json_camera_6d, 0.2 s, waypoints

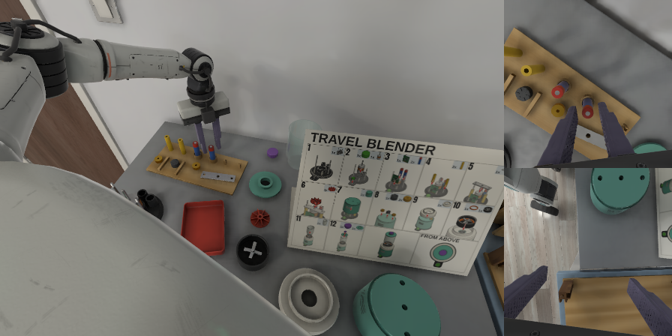R 435 276 284, 0 66 75, 43 -68 59, 128. L -127 -67 753, 0 66 75, 91 -32 28, 34. Base. Head 36 49. Camera 1358, 0 -66 -75
{"right": {"position": [0.435, 0.276, 0.284], "rotation": [-0.901, -0.327, 0.286, 0.434, -0.679, 0.592], "gripper": 0.128}, "left": {"position": [-0.127, -0.067, 0.753], "rotation": [-0.424, -0.681, 0.598, 0.906, -0.321, 0.277], "gripper": 0.034}, "base": [0.000, 0.000, 0.000], "head": [0.630, 0.855]}

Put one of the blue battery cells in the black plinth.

{"right": {"position": [0.435, 0.276, 0.284], "rotation": [-0.901, -0.327, 0.286, 0.434, -0.677, 0.594], "gripper": 0.128}, "left": {"position": [-0.127, -0.068, 0.753], "rotation": [-0.423, -0.682, 0.596, 0.906, -0.318, 0.279], "gripper": 0.000}, "base": [0.001, 0.000, 0.000], "head": [0.630, 0.849]}
